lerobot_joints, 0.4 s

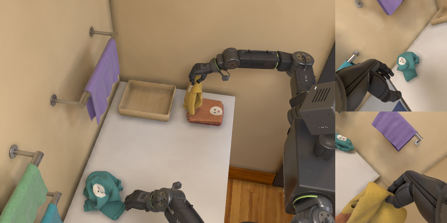R joints 127 97 -121 111 78 -41 11, 503 -442 1025, 31 3 -95, 94 13 31, 0, tips 10 29 104, 18 41 105, 3 42 107, -11 40 103, -24 40 92. L joints 115 47 -120 105 65 -43 58, 596 169 1003, 13 -3 -99, -96 26 -14, 40, tips 13 -13 105, 18 -65 106, 3 -66 106, -11 -66 102, -23 -68 92. Torso joints 694. Base. Camera 395 707 2121, 13 -65 -75, -98 -19 0
{"right_j1.pos": 126.5, "right_j2.pos": 97.2, "right_j3.pos": -121.3, "right_j4.pos": 110.9, "right_j5.pos": 78.3, "right_j6.pos": -41.4, "right_j7.pos": 10.8, "right_grip.pos": 0, "right_thumb_x.pos": 9.8, "right_thumb_y.pos": 29.4, "right_thumb_z.pos": 104.1, "right_index_x.pos": 17.7, "right_index_y.pos": 40.9, "right_index_z.pos": 105.0, "right_middle_x.pos": 2.7, "right_middle_y.pos": 42.1, "right_middle_z.pos": 106.9, "right_ring_x.pos": -10.9, "right_ring_y.pos": 39.7, "right_ring_z.pos": 102.5, "right_little_x.pos": -23.5, "right_little_y.pos": 39.9, "right_little_z.pos": 92.2, "left_j1.pos": 114.7, "left_j2.pos": 46.9, "left_j3.pos": -120.4, "left_j4.pos": 104.8, "left_j5.pos": 65.1, "left_j6.pos": -42.7, "left_j7.pos": 57.8, "left_grip.pos": 50, "left_thumb_x.pos": 13.0, "left_thumb_y.pos": -12.9, "left_thumb_z.pos": 104.6, "left_index_x.pos": 17.8, "left_index_y.pos": -65.3, "left_index_z.pos": 105.5, "left_middle_x.pos": 3.2, "left_middle_y.pos": -66.0, "left_middle_z.pos": 105.8, "left_ring_x.pos": -10.6, "left_ring_y.pos": -66.2, "left_ring_z.pos": 102.0, "left_little_x.pos": -23.3, "left_little_y.pos": -67.9, "left_little_z.pos": 91.7, "t1.pos": 693.8, "forward.pos": 0.0, "left.pos": 0.0, "turn_left.pos": 0.0}

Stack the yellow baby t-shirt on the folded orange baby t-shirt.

{"right_j1.pos": 125.8, "right_j2.pos": 98.7, "right_j3.pos": -121.4, "right_j4.pos": 111.9, "right_j5.pos": 71.4, "right_j6.pos": -39.9, "right_j7.pos": 18.2, "right_grip.pos": 0, "right_thumb_x.pos": 17.2, "right_thumb_y.pos": 63.4, "right_thumb_z.pos": 86.4, "right_index_x.pos": 15.4, "right_index_y.pos": 21.5, "right_index_z.pos": 94.3, "right_middle_x.pos": 4.8, "right_middle_y.pos": 30.3, "right_middle_z.pos": 100.3, "right_ring_x.pos": -10.5, "right_ring_y.pos": 38.6, "right_ring_z.pos": 101.7, "right_little_x.pos": -23.4, "right_little_y.pos": 40.3, "right_little_z.pos": 92.2, "left_j1.pos": 114.7, "left_j2.pos": 46.9, "left_j3.pos": -120.4, "left_j4.pos": 104.8, "left_j5.pos": 65.1, "left_j6.pos": -42.7, "left_j7.pos": 57.8, "left_grip.pos": 50, "left_thumb_x.pos": 12.8, "left_thumb_y.pos": -13.1, "left_thumb_z.pos": 104.6, "left_index_x.pos": 17.8, "left_index_y.pos": -65.3, "left_index_z.pos": 105.5, "left_middle_x.pos": 3.2, "left_middle_y.pos": -66.2, "left_middle_z.pos": 105.8, "left_ring_x.pos": -10.6, "left_ring_y.pos": -65.7, "left_ring_z.pos": 101.9, "left_little_x.pos": -22.8, "left_little_y.pos": -67.4, "left_little_z.pos": 91.6, "t1.pos": 693.9, "forward.pos": 0.0, "left.pos": 0.0, "turn_left.pos": 0.0}
